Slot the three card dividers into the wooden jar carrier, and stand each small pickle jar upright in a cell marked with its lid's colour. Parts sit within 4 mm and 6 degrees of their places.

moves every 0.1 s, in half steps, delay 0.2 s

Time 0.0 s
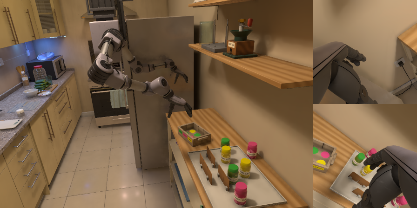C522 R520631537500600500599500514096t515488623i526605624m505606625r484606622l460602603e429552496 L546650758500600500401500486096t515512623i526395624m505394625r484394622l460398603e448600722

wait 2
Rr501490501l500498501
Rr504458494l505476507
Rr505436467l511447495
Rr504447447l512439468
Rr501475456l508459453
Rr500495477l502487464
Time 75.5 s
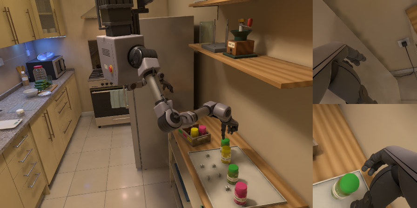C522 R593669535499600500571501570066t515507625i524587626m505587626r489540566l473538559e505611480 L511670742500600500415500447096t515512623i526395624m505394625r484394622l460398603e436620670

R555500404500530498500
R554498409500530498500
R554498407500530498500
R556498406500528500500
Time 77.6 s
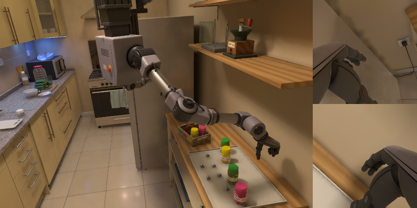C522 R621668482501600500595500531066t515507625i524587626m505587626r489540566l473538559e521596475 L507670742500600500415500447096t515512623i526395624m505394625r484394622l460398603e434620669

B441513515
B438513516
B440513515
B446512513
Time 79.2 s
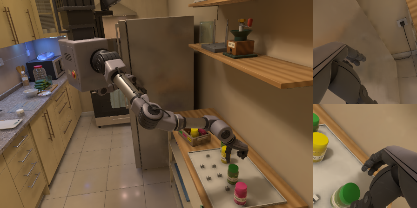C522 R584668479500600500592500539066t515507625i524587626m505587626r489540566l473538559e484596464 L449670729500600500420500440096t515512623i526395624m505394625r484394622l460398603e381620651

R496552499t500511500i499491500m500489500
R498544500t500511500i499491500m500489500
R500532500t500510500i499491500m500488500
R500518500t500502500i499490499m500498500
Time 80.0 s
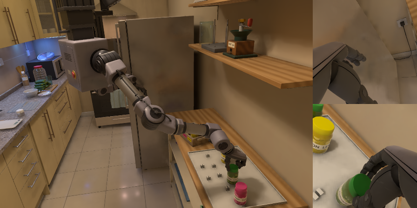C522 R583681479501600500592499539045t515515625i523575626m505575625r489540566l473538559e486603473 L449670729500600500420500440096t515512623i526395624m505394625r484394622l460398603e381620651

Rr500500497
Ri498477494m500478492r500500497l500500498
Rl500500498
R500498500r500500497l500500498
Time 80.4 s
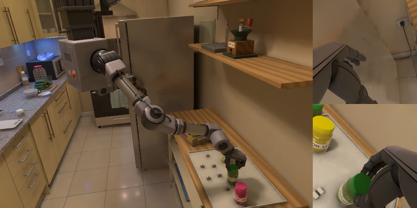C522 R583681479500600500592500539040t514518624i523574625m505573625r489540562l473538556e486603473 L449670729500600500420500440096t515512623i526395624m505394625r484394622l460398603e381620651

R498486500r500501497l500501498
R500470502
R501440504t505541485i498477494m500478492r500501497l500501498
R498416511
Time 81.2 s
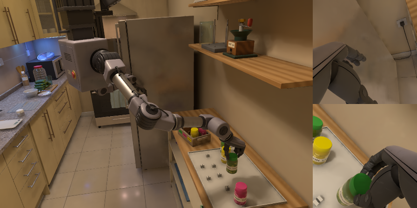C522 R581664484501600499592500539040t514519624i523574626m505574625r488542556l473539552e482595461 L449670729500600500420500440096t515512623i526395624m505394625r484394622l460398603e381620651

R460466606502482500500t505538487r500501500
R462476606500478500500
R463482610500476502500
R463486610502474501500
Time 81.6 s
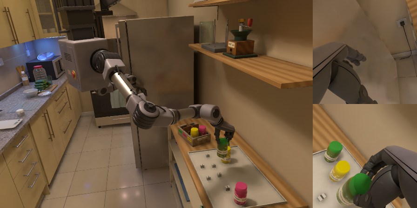C522 R573655504500600499588500548040t514518624i523574625m505573625r488543556l472540551e480591457 L449670729500600500420500440096t515512623i526395624m505394625r484394622l460398603e381620651

R461490610502474500500
R461494610500474500500
R461496612500474502500
R463494610500474502500
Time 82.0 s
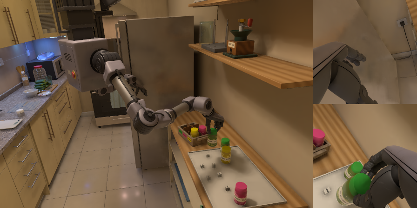C522 R565652527500600500578500563040t515518624i523574625m505573625r488543556l472540551e478603466 L449670729500600500420500440096t515512623i526395624m505394625r484394622l460398603e381620651

R461494610500476500500
R459494613500474500500
R460496608502474500500
R462494608502474500500
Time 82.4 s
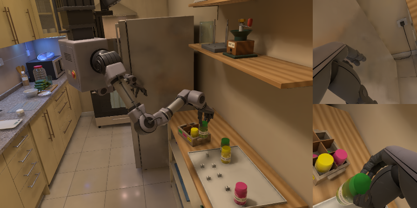C522 R557652550500600499565500576040t515518624i523574625m505573625r488543556l472540551e476617486 L449670729500600500420500440096t515512623i526395624m505394625r484394622l460398603e381620650

R461494610500476502500
R461494610500476502500
R461496612500478500500
R462498608500480500500
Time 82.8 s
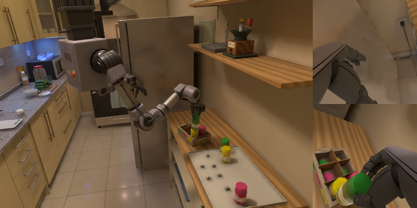C522 R549651573499600500550500587040t515518624i523574625m505573625r488543556l472540551e472625510 L449670729500600500420500440096t515512623i526395624m505394625r484394622l460398603e381620651

R462502608500484500500
R466510597500490500500
R468524582500494500500
R478532561
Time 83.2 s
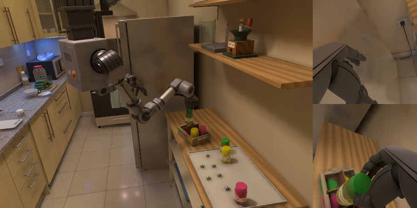C522 R541651595500600500538500592040t515518624i523574625m505573625r488543556l472540551e467626534 L449670729500600500420500440096t515512623i526395624m505394625r484394622l460398603e381620651

R488532534t505539486
R496526515
R499516504
hold
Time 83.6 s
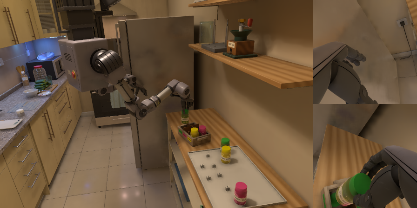C522 R537658606500600500537500593040t515518624i523574625m505573625r488543556l472540551e462624546 L449670729500600500420500440096t515512623i526395624m505394625r484394622l460398603e381620651

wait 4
R502498500
hold
hold
hold
R502506500
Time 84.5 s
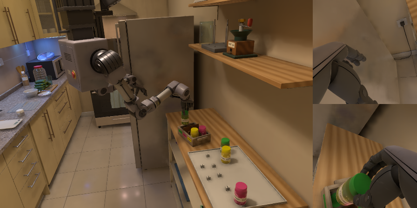C522 R537659606500600500537500593040t515518624i523574625m505573625r488543556l472540551e461624546 L449670729500600500420500440096t515512623i526395624m505394625r484394622l460398603e381620651

R504514499502500501500
R502522500
R500524500
R500532500
R500540500
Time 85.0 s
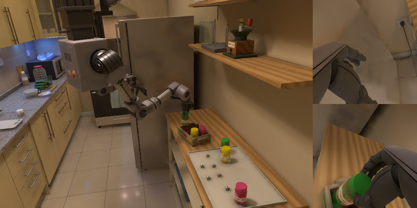C522 R538662606499600501537500593040t515518624i523574625m505573625r488543556l472540551e462625545 L449670729500600500420500440096t515512623i526395624m505394625r484394622l460398603e381620651

R501550498
R500554500
R500548500
R500538500
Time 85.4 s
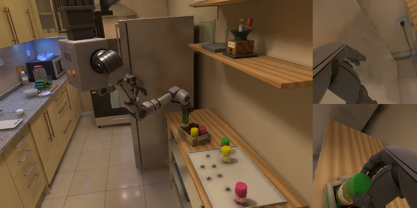C522 R538670606499600501537500593040t515518624i523574625m505573625r488543556l472540551e462625544 L449670729500600500420500440096t515512623i526395624m505394625r484394622l460398603e381620651

R500526500
R500516500
hold
R500500502
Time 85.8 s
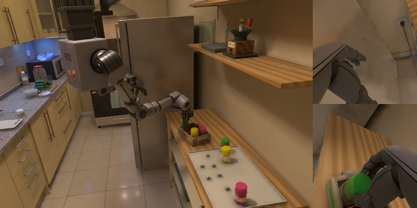C522 R538679606499600501537500593040t515518624i523574625m505573625r488543556l472540551e462625543 L449670729500600500420500440096t515512623i526395624m505394625r484394622l460398603e381620651

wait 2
R500500500t503531491i499484496m500484494
Rt501511498i500494499m500494498
Rt500499500i500501500m500501500
hold
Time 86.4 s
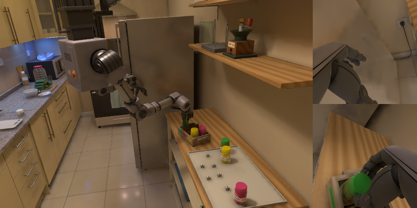C522 R538680606499600501537499593041t515518624i523574625m505573625r488543556l472540551e462625543 L449670729500600500420500440096t515512623i526395624m505394625r484394622l460398603e381620651

Ri500501500m500501500
Rt500501500i500501500m500501500
Rt500498500i500503500m500503500
Rt500494500i501506500m500506500r500499503l500499502
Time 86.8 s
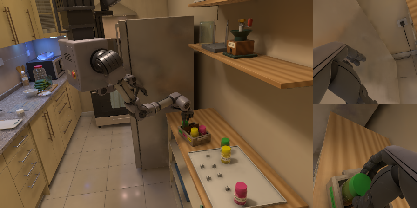C522 R538680606499600501537499593045t515515624i523576625m505575625r488543556l472540551e462625543 L449670729500600500420500440096t515512623i526395624m505394625r484394622l460398603e381620651

Rt500493500i501507500m500507500r500498506l500499504
Rt500496500i500504500m500504500r500497507l500499504
Rt501500500i500501500r500498506l500499505
Rt500502500i500499500r500499504l500499504
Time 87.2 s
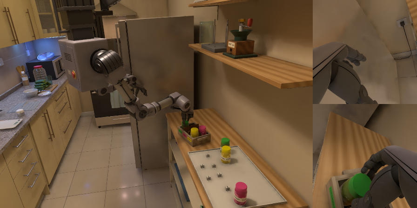C522 R538680606499600501537499593057t515510624i524582626m505581625r488542560l473539554e462625543 L449670729500600500420500440096t515512623i526395624m505394625r484394622l460398603e381620651

Rt500502500r500500503l500499504
hold
Rt500501500
hold
hold
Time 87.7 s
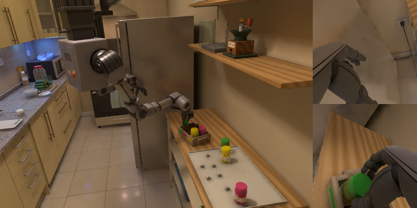C522 R538680606499600501537499593056t515511624i524582626m505582625r489540566l473538560e462625543 L449670729500600500420500440096t515512623i526395624m505394625r484394622l460398603e381620651

R501478498t500496500i500504500m500504500
R502456491t500495500i500505500m500506500
R510450467m500505500
R516460439500504500500
R525476409500510500500
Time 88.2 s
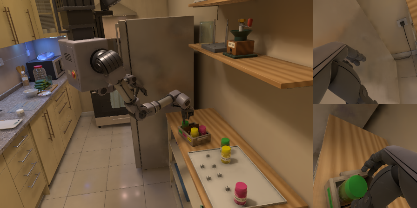C522 R538674605499600501537499593063t515508625i524586626m505586625r489540566l473538560e462625543 L449670729500600500420500440096t515512623i526395624m505394625r484394622l460398603e381620651

R529488398500514500500
R531496390500522500500
R529500390500528500500
R530502392500534500500
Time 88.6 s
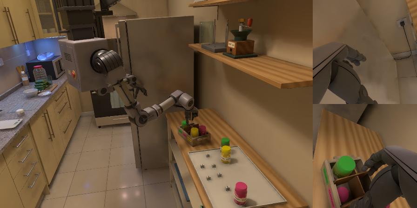C522 R543669587500600501544499590065t515507624i524587626m505587625r489540566l473538560e463628529 L449670729500600500420500440096t515512623i526395624m505394625r484394622l460398603e381620651

R530502394498536500500
R530500396498538500500
R530502394500538500500
R530502392500538500500
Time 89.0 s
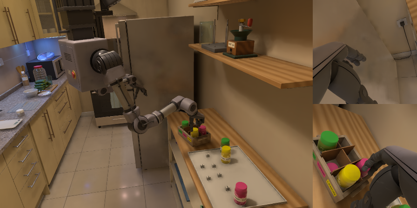C522 R549670564500600501564500577065t515507624i524587626m505587625r489540566l473538560e464628509 L449670729500600500420500440096t515512623i526395624m505394625r484394622l460398603e381620651

R528502394500538500500
R530500394500540500500
R528502394500538500500
R528502394498538500500
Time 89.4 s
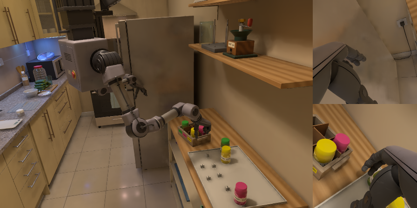C522 R555670542500600501583500556065t515507624i524587626m505587625r489540566l473538560e465624490 L449670729500600500420500440096t515512623i526395624m505394625r484394622l460398603e381620651

R528502396498538500500
R530500396498538499500
R530500396500538498500
R528502394500538500500
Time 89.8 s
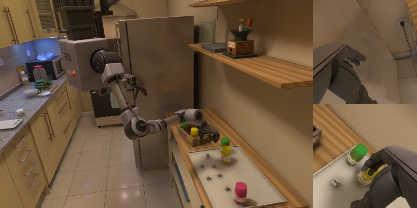C522 R561670520499600501595500531065t515507624i524587626m505587625r489540566l473538560e466616475 L449670729500600500420500440096t515512623i526395624m505394625r484394622l460398603e381620651

R528502394500538500500
R528502394498538500500
R528500396498538500500
R530500394498540500500
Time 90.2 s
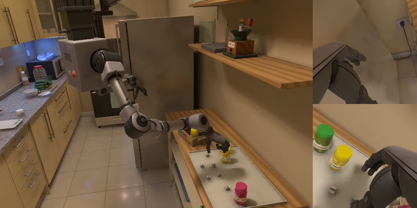C522 R567670498500600501600500505065t515507624i524587626m505587625r489540566l473538560e469607464 L449670729500600500420500440096t515512623i526395624m505394625r484394622l460398603e381620651

R531500392500538498500
R530502392500534498500
R528502394498528500500
R528500396498522500500
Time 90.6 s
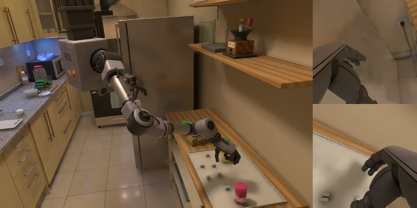C522 R573670476500600501597500477065t515507624i524587626m505587625r489540566l473538560e472600459 L449670729500600500420500440096t515512623i526395624m505394625r484394622l460398603e381620651

R528500403498516499500
R523504416498510499500
R519508432
R512514456500502500500
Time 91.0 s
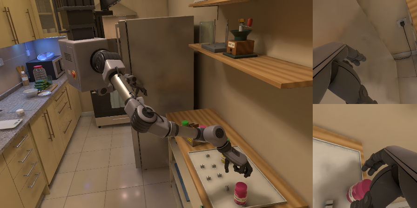C522 R579671455500600500593500463065t515507624i524587626m505587625r489540566l473538560e477597459 L449670729500600500420500440096t515512623i526395624m505394625r484394622l460398603e381620651

R507518476
R504514491
R501506498
hold
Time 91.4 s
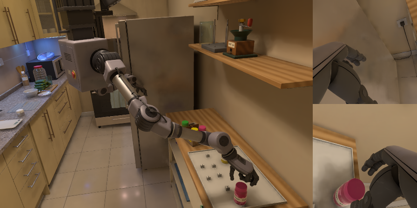C522 R581673446500600500592500462065t515507624i524587626m505587625r489540566l473538560e481598463 L449670729500600500420500440096t515512623i526395624m505394625r484394622l460398603e381620651

hold
hold
hold
R500518500t500504500i500497500m500496500
R500534500t500507500i499494500m500493500
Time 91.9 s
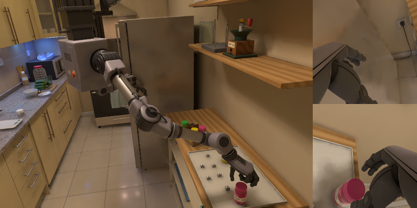C522 R581674446500600500592500462065t515507624i524587626m505587625r489540566l473538560e481599464 L449670729500600500420500440096t515512623i526395624m505394625r484394622l460398603e381620651

R499540502t500510500i499490500m500490500
R500532502t500511500i499489500m500489500
R500518500t500510500i499489500m500489500
R500506502t500506500m500493500
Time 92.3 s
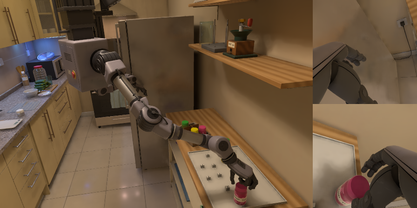C522 R581679446500600500592500462053t515513625i524581626m505581625r489540566l473538560e483602469 L449670729500600500420500440096t515512623i526395624m505394625r484394622l460398603e381620651

Rt501514498i500494499m500494498r500500499l500500499
Rt503531492i499487497m500488495r500500497l500500497
Rt505543484i498480494m500481492
Rr500500497
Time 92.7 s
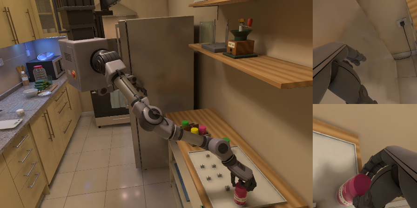C522 R581681447500600500592500462043t514516625i523575626m505574626r489540566l473538559e484603471 L449670729500600500420500440096t515512623i526395624m505394625r484394622l460398603e381620651

Rt505543483i498475493m500477491r500500497l500500498
Rl500500498
Rr500500497l500500498
Rr500501497l500500498
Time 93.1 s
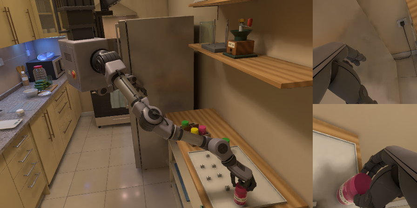C522 R581681447500600500592500462040t514519624i523575625m505575625r489540562l473538556e484603471 L449670729500600500420500440096t515512623i526395624m505394625r484394622l460398603e381620651

R500498500
R500488500r500501497l500501498
R500472500
R502442501
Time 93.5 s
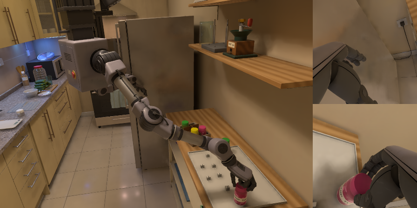C522 R581681447500600500592500462040t514519624i523575625m505575625r488541558l473538554e484603471 L449670729500600500420500440096t515512623i526395624m505394625r484394622l460398603e381620651

R500420510t506542484i498476494m500477492r500501499l500501498
R492414535500498500500
R484420563500494500500
R478444588500490500500
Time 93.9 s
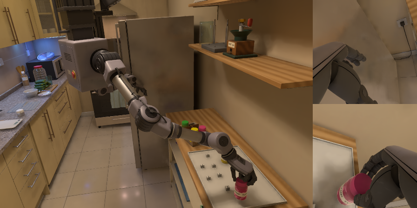C522 R581672447500600500592500462040t514519624i523575625m505574625r488542556l473539552e480597462 L449670729500600500420500440096t515512623i526395624m505394625r484394622l460398603e381620651

R475466601502486501500t505540485i498477493m500479492l500501500
R472482606502480501500t505539486i498478494
R470488608502476501500m500479493
R472492606500474502500
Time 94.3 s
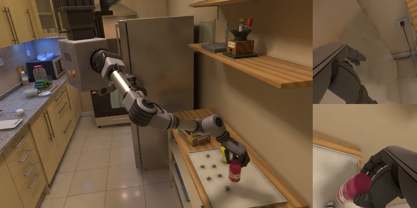C522 R577659463500600499595499468040t514519624i523575626m505574625r488542556l472540551e477585451 L449670729500600500420500440096t515512623i526395624m505394625r484394622l460398603e381620651

R472490607500472500500m500480493
R473490609502472500500
R473490609502472500500
R472492607500472500500
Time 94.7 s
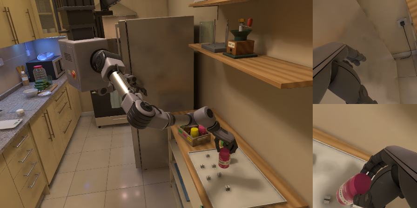C522 R571657486500600499599500485040t515519624i523575626m505574626r488542556l472540551e475589452 L449670729500600500420500440096t515512623i526395624m505394625r484394622l460398603e381620651

R473492609500470500500
R471492610500470502500
R473490609502472501500t505538487
R472490607502472500500
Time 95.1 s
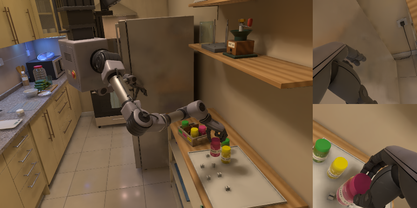C522 R565656508500600499600500506040t515519624i523575626m505574626r488542556l472540551e471603461 L449670729500600500420500440096t515512623i526395624m505394625r484394622l460398603e381620651

R472490606500472500500
R472492607500472500500
R474492607500472500500
R472490607500472500500
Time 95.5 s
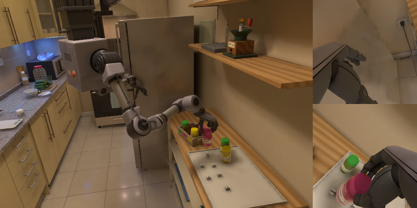C522 R559654530500600500597500526040t515519624i523575626m505574626r488542556l472540551e468617478 L449670729500600500420500440096t515512623i526395624m505394625r484394622l460398603e381620651

R472490606500472502500
R472490606502472501500
R472490607502474500500
R472492607500478500500
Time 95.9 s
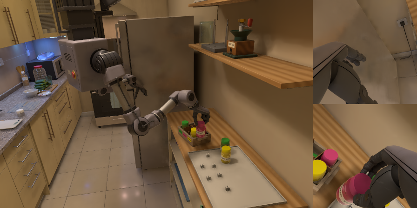C522 R553653553500600500590500545040t515519624i523575626m505574626r488542556l472540551e465627501 L449670729500600500420500440096t515512623i526395624m505394625r484394622l460398603e381620651

R472494606500480500500
R473496601500486500500
R475504592500492500500
R481520575500496500500
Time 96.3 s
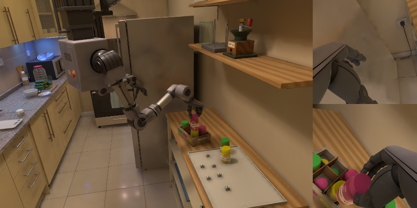C522 R548651575500600500581500559040t515519624i523575626m505574626r488542556l472540551e462629524 L449670729500600500420500440096t515512623i526395624m505394625r484394622l460398603e381620651

R487534550
R493536522
R498528509
R500516502
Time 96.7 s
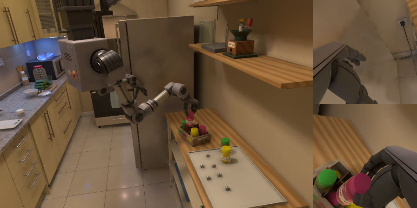C522 R544655591500600500578500562040t515519624i523575626m505574626r488542556l472540551e457628539 L449670729500600500420500440096t515512623i526395624m505394625r484394622l460398603e381620651

hold
hold
hold
R502506500
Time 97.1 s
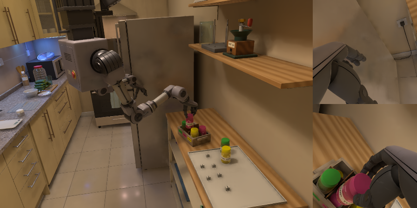C522 R543659592500600500578500562040t515519624i523575626m505574626r488542556l472540551e455628540 L449670729500600500420500440096t515512623i526395624m505394625r484394622l460398603e381620651

R504514499
R502522500
R500524500
R500532500
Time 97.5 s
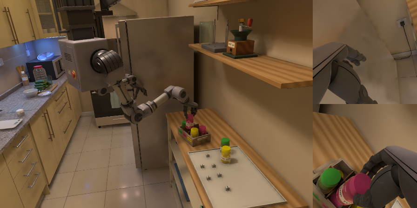C522 R543661592500600500578500562040t515519625i523575626m505574626r488542556l472540551e456628539 L449670729500600500420500440096t515512623i526395624m505394625r484394622l460398603e381620651

R500540500
R500548500
R500552500
R500548500
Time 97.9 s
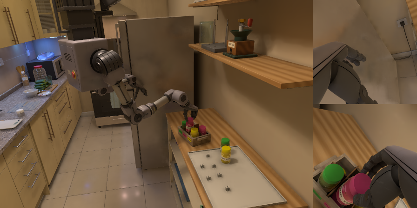C522 R544668592500600500578500562040t515519624i523575626m505574626r488542556l472540551e455628539 L449670729500600500420500440096t515512623i526395624m505394625r484394622l460398603e381620651

R500538500
R500526500
R500514500
R502506500
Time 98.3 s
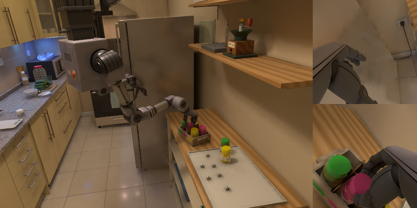C522 R543678592500600500578500562040t515519624i523575626m505574626r488542556l472540551e455629538 L449670729500600500420500440096t515512623i526395624m505394625r484394622l460398603e381620651

hold
R500500500
hold
Rt502530491i499484496m500485495
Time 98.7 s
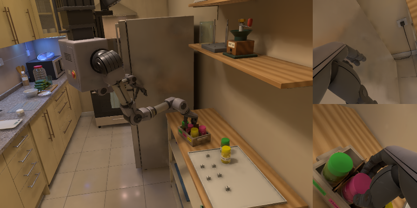C522 R544680592500600500578500562040t515519624i523575626m505574626r488542556l472540551e455629538 L449670729500600500420500440096t515512623i526395624m505394625r484394622l460398603e381620651

Rt501510498i500494499m500495498
Rt500499500i500501500m500501500
hold
Ri500501500
Rt501500500m500501500
Rt500498500i500503500m500503500
Rt500493500i501506500m500507500r500499503l500499502
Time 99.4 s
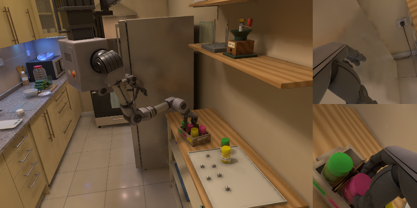C522 R544680592500600500578500562045t515516625i523577626m505576626r488542556l472540551e455629538 L449670729500600500420500440096t515512623i526395624m505394625r484394622l460398603e381620651

Ri501508500m500508500r500499505l500499504
Rt500496500i500504500m500504500r500499505l500499504
Rt500500499r500499506l500499505
Rt500501500i500498500m500498500r500499505l500499504
Rt500501500r500499504l500499504
